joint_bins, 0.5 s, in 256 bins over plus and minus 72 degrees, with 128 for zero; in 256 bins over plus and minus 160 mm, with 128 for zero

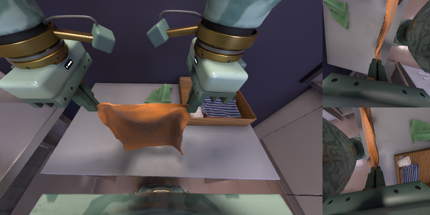R joints 130 30 -87 125 -89 104 -27, 308 -70 1144, -1 6 -100, 100 0 -1, 3. L joints 151 45 -106 135 156 -98 22, 310 160 1145, 9 0 -100, -100 0 -9, 2. Torso joints 308. Base. Head 0 52. Camera 153 0 1336, 62 0 -79, 0 -100 0

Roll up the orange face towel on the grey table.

128 128 128 128 128 128 128 2 128 128 128 128 128 128 128 0 128 128 128 128 128 128
